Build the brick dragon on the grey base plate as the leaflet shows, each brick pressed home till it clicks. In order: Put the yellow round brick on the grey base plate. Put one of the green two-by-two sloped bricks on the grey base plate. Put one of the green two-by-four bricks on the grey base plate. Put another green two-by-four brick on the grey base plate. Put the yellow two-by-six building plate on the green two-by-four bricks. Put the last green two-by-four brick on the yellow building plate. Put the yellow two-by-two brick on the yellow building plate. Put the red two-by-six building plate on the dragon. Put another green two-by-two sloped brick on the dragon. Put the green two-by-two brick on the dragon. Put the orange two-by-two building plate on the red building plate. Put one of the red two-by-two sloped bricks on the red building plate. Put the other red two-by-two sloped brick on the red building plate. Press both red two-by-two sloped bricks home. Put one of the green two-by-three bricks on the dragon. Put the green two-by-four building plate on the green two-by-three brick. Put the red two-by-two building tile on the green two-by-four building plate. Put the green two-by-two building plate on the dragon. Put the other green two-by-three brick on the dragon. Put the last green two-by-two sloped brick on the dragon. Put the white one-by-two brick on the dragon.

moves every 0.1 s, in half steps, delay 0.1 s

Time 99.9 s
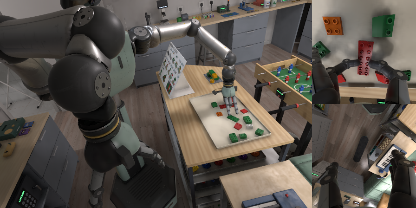C537 R472587308500600500573500569126t500425645i523574647m500574647r477574647e416521359 L583705495500600494496506600018t500520629i523398630m500484630r477398630e539588542

Lt500497499i500506505m500504499r500506505
Li500506505r500506505
Li500506505r500506505
Li500504503r500507505
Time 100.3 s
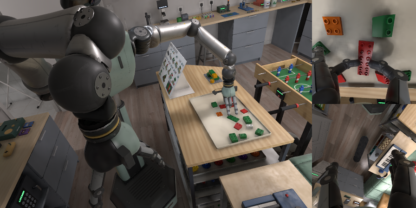C537 R472587308500600500573500569126t500425645i523574647m500574647r477574647e416521359 L583705495500600494496506600017t500519629i523405636m500484630r477405635e539588542

L496496500i500501500r500504503
L496492502i500499499r500502501
L498486501r500502501
L497478499r500501500
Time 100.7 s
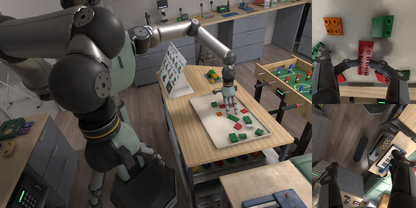C537 R472587308500600500573500569126t500425645i523574647m500574647r477574647e416521359 L583704496500600494496506600017t500519629i523410639m500484631r477410639e539588543

L498464501r500502501
L498452510
L496454545500498500500
L495462582500496500500
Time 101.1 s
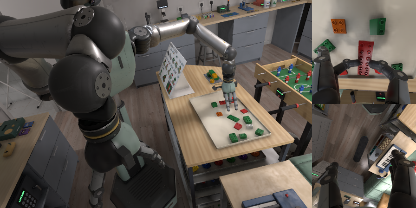C537 R472587308500600500573500569126t500425645i523574647m500574647r477574647e416521359 L583696497501600494496506600017t500519629i523409639m500484631r477412640e538585545

L495474611500496500500
L496482622500496500500
L497484628500494500500
L497486624500494500500
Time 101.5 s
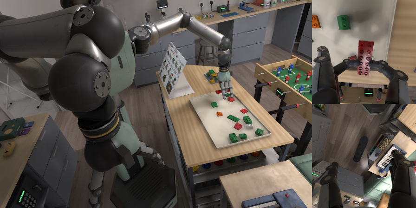C537 R472587308500600500573500569126t500425645i523574647m500574647r477574647e416521359 L582691522501600494493506600017t500519629i523409639m500484631r477412640e529578556

L496486626500494500500
L496486626500496500500e472488524
L496484626500496500500
L497486624500494500500
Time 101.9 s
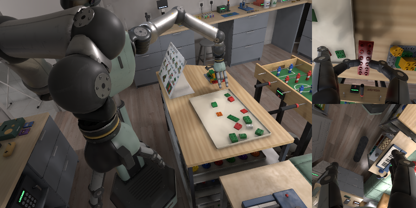C537 R472587308500600500573500569126t500425645i523574647m500574647r477574647e416521359 L582688553501600494489506599017t500519629i523409639m500484631r477412640e520572564

L496490626500494500500
L497492619499496498500
L498494607502496499500
L497498592502496499500
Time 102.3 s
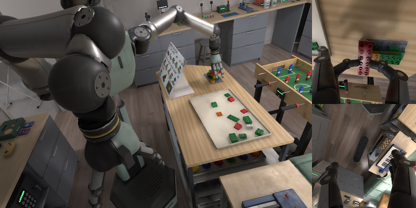C537 R472587308500600500573500569126t500425645i523574647m500574647r477574647e416521359 L582686579501600494485506599017t500519629i523409639m500484631r477412640e519572565

L497512558
L498522530502498499500
L498516513
hold
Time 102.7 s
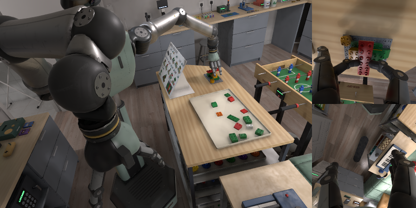C537 R472587308500600500573500569126t500425645i523574647m500574647r477574647e416521359 L582690588501600494484506598017t500519629i523409639m500484631r477412640e522575563

hold
hold
L497504499
L499510498
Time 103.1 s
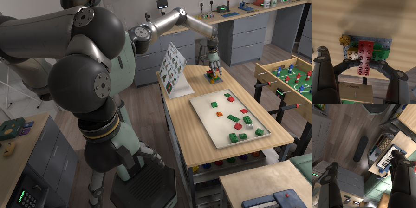C537 R472587308500600500573500569126t500425645i523574647m500574647r477574647e416521359 L582690588501600494483506598017t500519629i523409639m500484631r477412640e522574563

L499510498
L497506499
hold
Lm500505498
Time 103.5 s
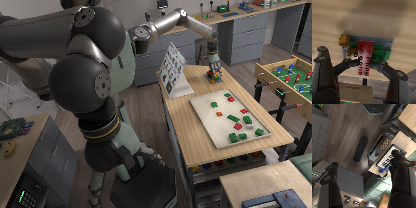C537 R472587308500600500573500569126t500425645i523574647m500574647r477574647e416521359 L582692588501600495483506598017t500519629i523409639m500484631r477412640e523576562

Lt500497499i500498498m500506497r500502501
Lt500496499i500499499m500507497r500505503
Lt500495498i500501500m500508496r500506503
L497498499m500509496r500507503
L498496501r500505503
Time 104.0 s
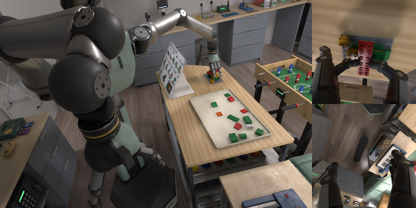C537 R472587308500600500573500569126t500425645i523574647m500574647r477574647e416521359 L582692588501600495483506598017t500519629i523413641m500484631r477417642e523576562

L496496502t500496498i500497498m500508496r500504502
Lt500497499m500505498r500501501
L496500502499500498500i500494496m500504498r500497498
L498504501i500493495r500494497
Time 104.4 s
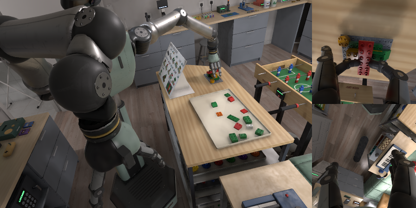C537 R472587308500600500573500569126t500425645i523574647m500574647r477574647e416521359 L582692588501600494483506598017t500520629i523415642m500485631r477421645e522575562

Li500492495r500493496
L497502499m500505498
Li500495497m500506497r500499500
Lt500496498i500498499m500507497r500503502
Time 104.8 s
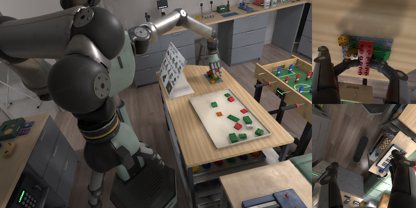C537 R472587308500600500573500569126t500425645i523574647m500574647r477574647e416521359 L582692588502600494484506598017t500519629i523409639m500484630r477414641e523576562

Li500501500m500508496r500506503
L497506499503500501500t500495498i500502501m500509496r500505502
L497512499504500500500i500502501r500504502
L497514499r500503501
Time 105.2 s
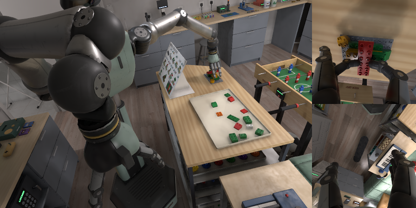C537 R472587308500600500573500569126t500425645i523574647m500574647r477574647e416521359 L582693588502600496484504599017t500519629i523414642m500484630r477420644e523576562

L497514499
hold
hold
L497504499
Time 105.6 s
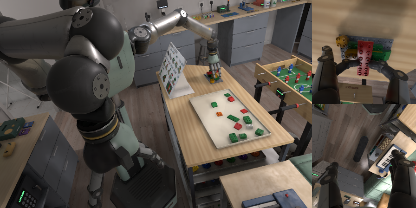C537 R472587308500600500573500569126t500425645i523574647m500574647r477574647e416521359 L582693588502600496483504599018t500519628i523416643m500483630r477422645e523576562

L497500499
L497498499
hold
L497500499500500500500
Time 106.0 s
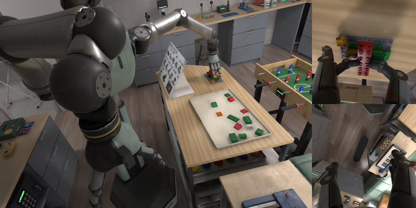C537 R472587308500600500573500569126t500425645i523574647m500574647r477574647e416521359 L582693588502600496484504599017t500519628i523416643m500484631r477422645e523576562

hold
Lt500497499i500497498m500508496
L497498499t500499500i500499499m500503499
Lt500501500i500499500m500499500
hold
Lt500502500m500498500
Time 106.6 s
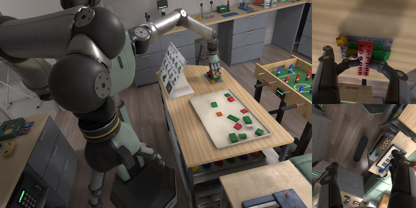C537 R472587308500600500573500569126t500425645i523574647m500574647r477574647e416521359 L582693588501600496484504599017t500519628i523418644m500484631r477422645e523576562

Lm500498500
Lt500504500i500496498m500496500r500496498
Lt500505501m500496500
L497496499t500505500r500496498
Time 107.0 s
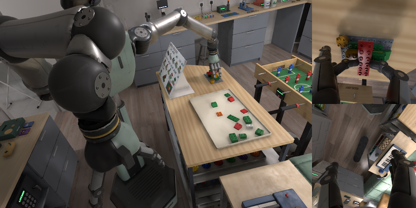C537 R472587308500600500573500569126t500425645i523574647m500574647r477574647e416521359 L582693588501600496484504599021t500520628i523414642m500482631r477422644e523576562

L497486499t500505501
L498474501t500502500i500497498r500496498
L496464502t500499501i500494496r500490495
L496462500i500489492r500488493
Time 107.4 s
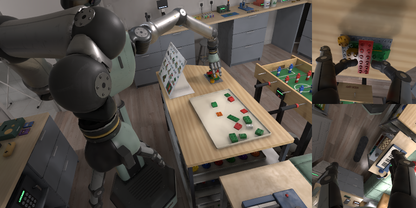C537 R472587308500600500573500569126t500425645i523574647m500574647r477574647e416521359 L582690588501600496484504599029t500525628i523413641m500479631r477417642e521573563

L496474500i500491494r500488492
L497490499t500499500r500489491
Li500492493r500491493
Li500494495
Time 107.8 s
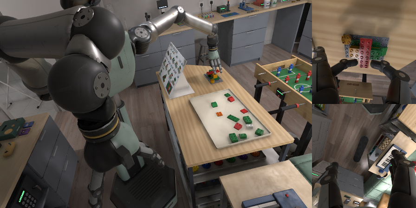C537 R472587308500600500573500569126t500425645i523574647m500574647r477574647e416521359 L582686588501600496484504599027t500523629i523405636m500479631r477404634e520572564

Li500494495r500498498
Lt500506507m500494506
Lt500520516m500478515r500499500
Lt500540517m500459516
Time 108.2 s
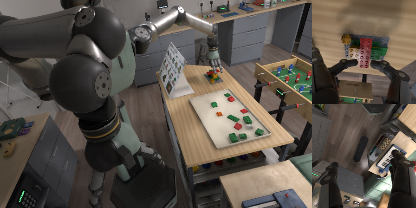C537 R472587308500600500573500569126t500425645i523574647m500574647r477574647e416521359 L582686588501600496484504599029t500524630i523398630m500478632r477399630e520572564

Lt500543511m500455510
Lt500535503m500468502
Lm500483498
Lt500510498
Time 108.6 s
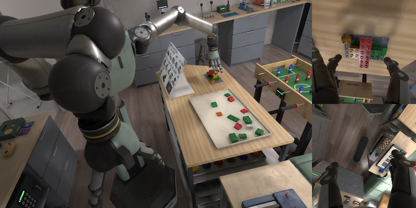C537 R472587308500600500573500569126t500425645i523574647m500574647r477574647e416521359 L582686588501600496484504599123t500570647i523398629m500429647r477398629e520572564

hold
L496494497500502500500t500500499m500502500
L494486485500508500500t500495499m500506500
L490478469500516500500t500492499m500509500
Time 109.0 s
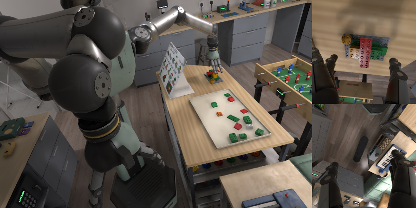C537 R472587308500600500573500569126t500425645i523574647m500574647r477574647e416521359 L582685588501600496485504599126t500574645i523398629m500427647r477398629e520571564

L486482448500526500500t500490500m500510500e485484510
L483492437502532499500t500490500m500510500e485490510
L481498426502536499500t500491500m500511500
L482500428500538500500t500493500m500511500
